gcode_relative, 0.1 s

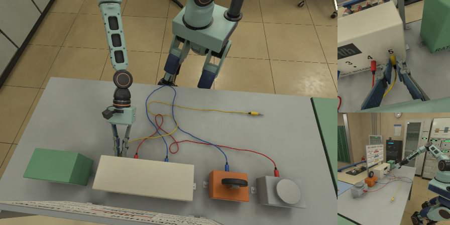R 733 54 59, 72 34 -61, 43 -90 0, 13. Camera 769 321 754, -36 -26 -90, -54 84 -3

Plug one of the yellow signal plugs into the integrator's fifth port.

G91 G1 X-0.1 Y0.0 Z0.0 A0.1 B0.2 C0.1 S0.4
